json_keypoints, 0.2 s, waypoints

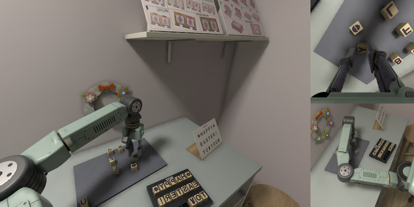R 687 -213 67, 0 0 -100, 72 69 0, 31. Base. Camera 235 -48 532, 78 -48 -41, -52 -85 0
{"arm": {"points": [687.0, -212.2, 186.9, 668.5, -230.0, 67.0, 705.1, -195.2, 66.8]}, "base": [0.0, 0.0, 0.000]}

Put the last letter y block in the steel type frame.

{"arm": {"points": [687.0, -212.2, 173.9, 668.5, -230.0, 54.0, 705.1, -195.1, 53.9]}}
